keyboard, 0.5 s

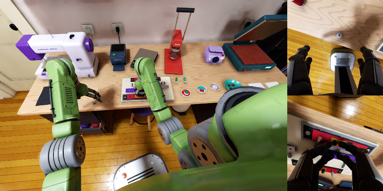R -9 632 443, -5 99 13, -92 0 -39, 16, tips 18 -15 146, 18 16 147, -18 11 144, -18 -11 144. L -323 585 340, 0 100 0, 93 0 37, 126, tips 18 74 147, 18 -74 147, -18 -74 147, -18 74 147. Camera 680, 0 84 55, 100 0 0

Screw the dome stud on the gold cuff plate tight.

R> a9 s15 q64 z3 thumb 0 -2 0 index 0 1 0 middle 0 3 1 ring 0 -3 1
